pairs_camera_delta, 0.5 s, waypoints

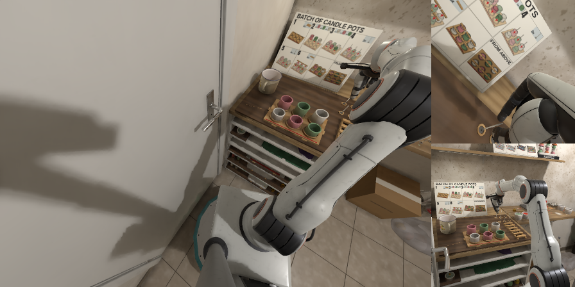R 704 -256 730, 26 56 79, 56 -75 35, 3, tips 21 49 176, 23 83 178, 9 62 106, -14 57 94, -31 55 85. Camera 578, 0 -51 -86

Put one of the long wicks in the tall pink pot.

position x=+0 y=+0 z=+0 grip=-2 thumb thumb_x=+0 thumb_y=+8 thumb_z=+0 index index_x=+1 index_y=-10 index_z=+0 middle middle_x=+0 middle_y=+0 middle_z=+0 ring ring_x=+0 ring_y=+0 ring_z=+0 little little_x=+0 little_y=+0 little_z=+0
